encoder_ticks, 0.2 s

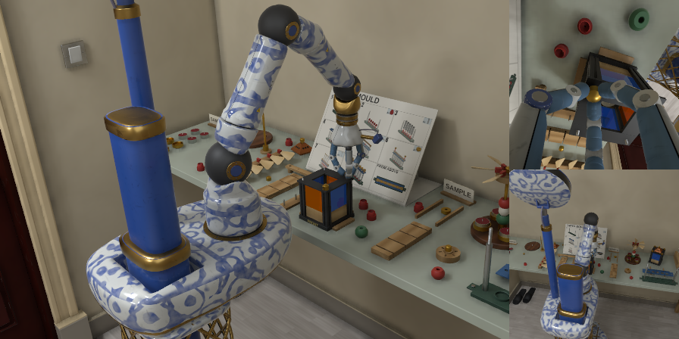R joints 17 22 18 116 -10 44 -162, 459 -9 147, -1 0 -100, -98 19 1, 13, tips 0 -15 146, 13 7 146, -12 7 146. Torso joints 532. Base. Camera -680 -1077 891, 55 72 -42, 77 -63 -8
2238,2302,2253,3368,1939,2547,208,13,0,-15,146,13,7,146,-12,7,146,532,0,0,2048

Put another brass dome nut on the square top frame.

2237,2307,2252,3370,1936,2540,210,0,0,-6,141,-1,0,139,0,0,139,532,0,0,2048
